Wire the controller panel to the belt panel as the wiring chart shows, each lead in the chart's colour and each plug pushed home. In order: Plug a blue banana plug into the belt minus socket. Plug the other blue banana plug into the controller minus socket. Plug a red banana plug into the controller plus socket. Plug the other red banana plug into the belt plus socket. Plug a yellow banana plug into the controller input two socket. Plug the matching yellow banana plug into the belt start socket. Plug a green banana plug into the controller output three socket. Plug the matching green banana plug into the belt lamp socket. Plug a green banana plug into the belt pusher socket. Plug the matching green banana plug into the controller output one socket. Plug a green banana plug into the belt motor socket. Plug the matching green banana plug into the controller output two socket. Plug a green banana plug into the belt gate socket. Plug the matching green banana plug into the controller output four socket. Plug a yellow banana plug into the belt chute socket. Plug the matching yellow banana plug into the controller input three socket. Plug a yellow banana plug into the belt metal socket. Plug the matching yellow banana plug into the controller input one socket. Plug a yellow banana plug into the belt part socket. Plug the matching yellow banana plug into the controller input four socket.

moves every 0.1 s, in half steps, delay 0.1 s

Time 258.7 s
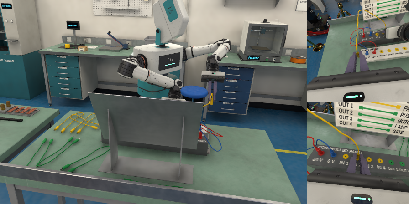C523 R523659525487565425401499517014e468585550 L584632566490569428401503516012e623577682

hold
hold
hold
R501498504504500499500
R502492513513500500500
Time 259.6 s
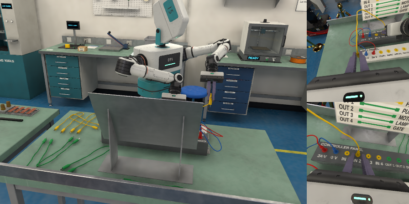C523 R525654533489579439401499517027e462581551 L579633565490569428401503516012e621576678

R512452566548500491500 L398506478
R512444564546500491500 L392510477e447488430
R511428549535500494500 L400524477
R505410526522500496506e497466512 L412540480
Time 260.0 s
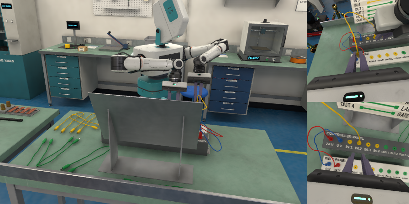C523 R527642546495595469401500517027e457578553 L557635560490569428401503516012e610575663

R513408504511500499500 L432560484
R526418483 L451576490
R548442456 L471578493
R570464431 L485568495e491542481
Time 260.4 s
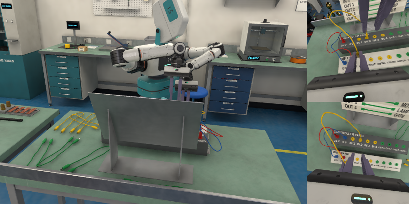C523 R530625547496597476401500516029e460572554 L544646557490569428401503516012e605581654

R584482420500500500497 L494552498
R584488418 L498536501
R570492433 L499522502
R547496453 L500510500
